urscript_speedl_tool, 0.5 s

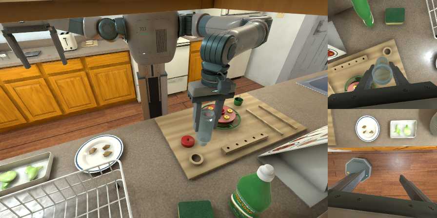R -488 203 614, 0 100 0, -98 0 -22, 128. L 132 368 396, 0 100 -1, -99 0 -17, 55. Base. Camera 519, -2 59 81, 100 3 0

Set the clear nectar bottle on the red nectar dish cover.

speedl(in_tool([0.000, 0.000, 0.000, 0.00, 0.00, 0.00]), a=5) # right
rq_move(0) # right
speedl(in_tool([-0.123, -0.112, -0.012, 0.00, -0.01, -0.80]), a=5) # left
rq_move(165) # left
set_base([0.000, 0.000, 0.000])
